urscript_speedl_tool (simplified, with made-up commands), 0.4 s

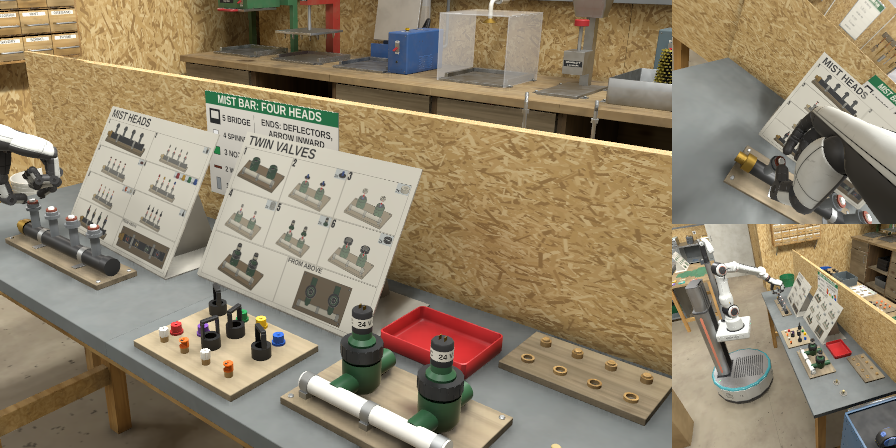R -649 481 1436, 3 100 4, 66 -5 75, 9, tips 24 45 154, 25 89 157, 9 61 105, -14 57 94, -30 55 84. Base. Camera 581, 0 35 94, 100 0 0

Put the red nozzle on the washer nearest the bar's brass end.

speedl(in_tool([-0.023, 0.002, -0.088, 0.00, 0.00, 0.00]), a=5)
rq_move(237)
set_thumb([0.000, 0.000, 0.000])
set_index([0.000, 0.000, 0.000])
set_middle([0.000, 0.000, 0.000])
set_ring([0.000, 0.000, 0.000])
set_little([0.000, 0.000, 0.000])
set_base([0.000, 0.000, 0.000])
